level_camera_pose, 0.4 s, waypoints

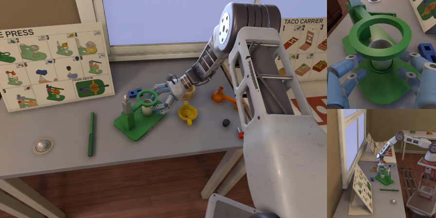R 1 656 583, -78 55 -28, -34 1 94, 58, tips 19 -37 146, 18 37 147, -18 37 146, -18 -37 146. Base. Camera 1565, 5 76 64, 100 -6 0
R500664396422555472466501594058t500500500i500500500m500500500r500500500 B500500500

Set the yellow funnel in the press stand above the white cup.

R514660397434572477471504595074t500491500i500509500m500509500r500491500
